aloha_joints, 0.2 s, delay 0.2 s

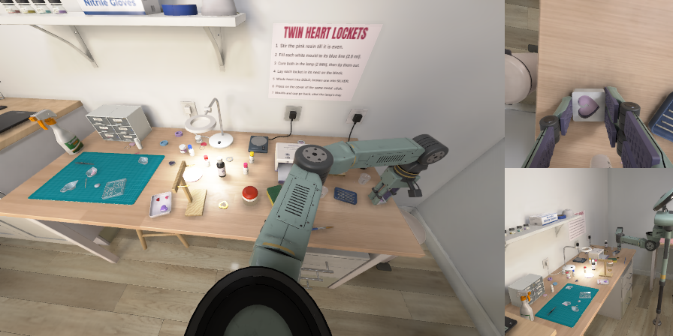R joints 15 90 89 65 91 91 93, 662 -474 19, 0 0 -100, -12 99 0, 37. Torso joints 595. Base. Head 4 45. Camera 237 6 577, 70 5 -71, 7 -100 0
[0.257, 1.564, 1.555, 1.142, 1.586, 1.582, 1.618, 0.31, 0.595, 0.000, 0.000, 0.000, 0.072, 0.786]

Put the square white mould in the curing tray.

[0.254, 1.585, 1.544, 1.144, 1.573, 1.601, 1.619, 0.28, 0.595, 0.000, 0.000, 0.000, 0.071, 0.786]
